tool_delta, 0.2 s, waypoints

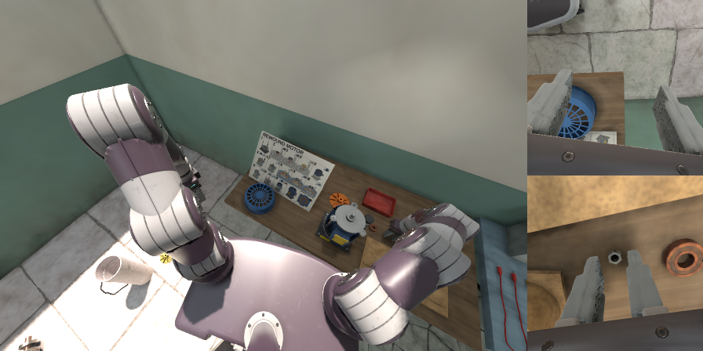R 622 879 249, 1 100 0, -85 0 53, 26. L -274 616 346, 0 100 1, -72 0 69, 80. Base. Camera 914, 0 82 57, 100 0 0

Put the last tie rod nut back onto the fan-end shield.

R500501511 L500500500 B500500500
